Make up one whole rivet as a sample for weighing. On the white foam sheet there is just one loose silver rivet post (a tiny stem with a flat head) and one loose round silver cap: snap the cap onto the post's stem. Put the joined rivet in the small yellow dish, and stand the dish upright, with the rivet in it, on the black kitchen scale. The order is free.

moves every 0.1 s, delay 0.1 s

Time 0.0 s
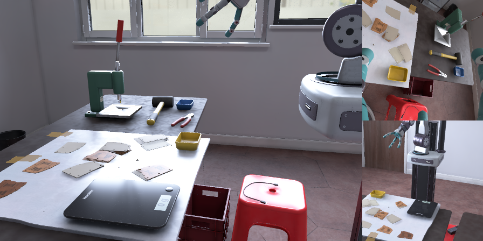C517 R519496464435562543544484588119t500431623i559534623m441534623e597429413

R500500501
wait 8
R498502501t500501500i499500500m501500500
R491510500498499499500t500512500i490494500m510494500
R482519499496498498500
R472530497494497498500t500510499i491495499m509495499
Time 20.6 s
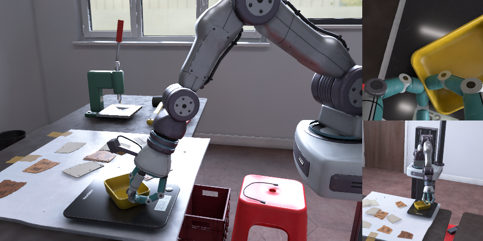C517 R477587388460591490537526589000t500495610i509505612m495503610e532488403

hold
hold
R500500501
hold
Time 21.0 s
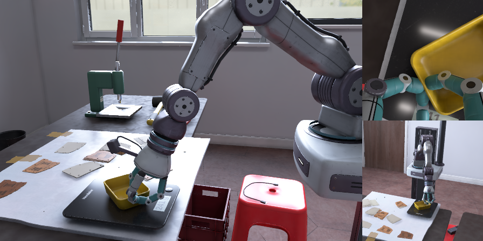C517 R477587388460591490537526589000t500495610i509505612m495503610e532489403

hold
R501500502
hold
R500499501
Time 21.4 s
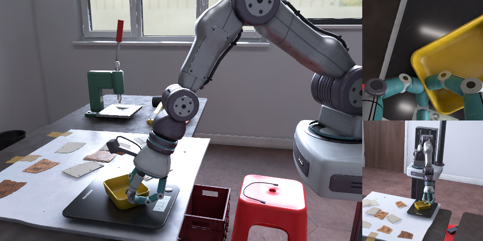C517 R477587388460591490537526589000t500495610i509505612m495503610e532488403

hold
hold
R501500502t500506495m510494491
hold
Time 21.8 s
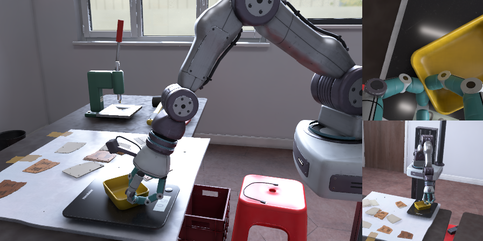C517 R477587388460591490537526589000t500495610i509505612m495503610e532488403

Rt500504496i487492490m508495492
Rt500497498i494497494m500500496
Rt500489501i503502498m491505500
Rt500487502i506504499m489507501
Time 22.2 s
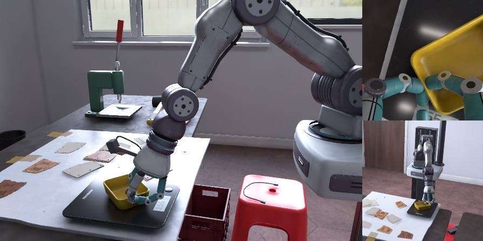C517 R477587388460591490537526589001t500494609i509505612m495503610e532488403

Rt500489502i507504500m489506502
Rt500496501i505503501m494503502
Ri502501501m498501501
Rt500501500
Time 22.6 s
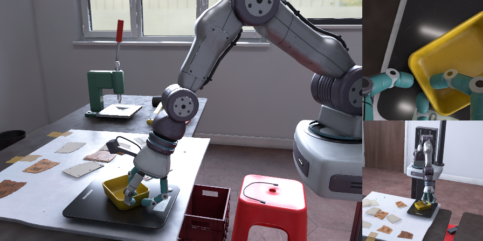C517 R477587388460591490537526589023t500481611i515508611m484509611e532489403

Rm501499500
Rt500501500
hold
hold
R502488502t500501499i498499499m502499499
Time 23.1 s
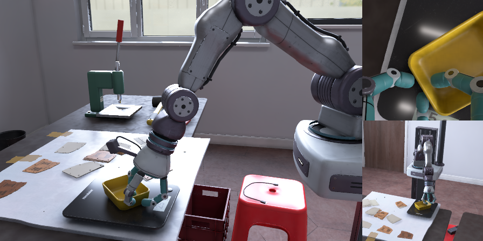C517 R477587388460591490537526589022t500482611i515509611m485509611e532489403

R504478506t500504498i494496497m506497497
R509475521500504501500t500502499i497498498m503498498
R514479538500508502500t500505498i494496496m506496496
R516487551500511503500t500500502i502501502m498501502
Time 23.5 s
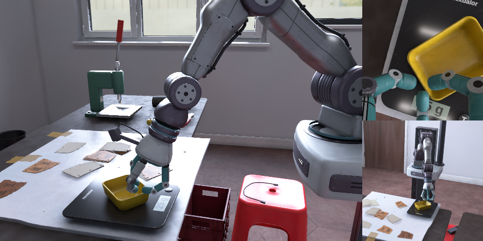C517 R479580392459591491539526588014t500485610i511507610m488507609e536483405

R517495557500512503500
R517500559501513503500t500498502
R517501559501514503500t500499500i502501501
R518500560501515502500
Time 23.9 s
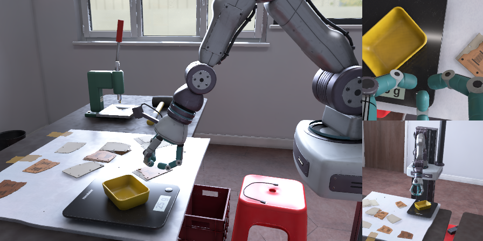C517 R485577413454589498552528580016t500485612i513507611m487507611e541477416

R518500560501515501500
R518503560501515498500
R517506561500515493500
R517511560497516485500
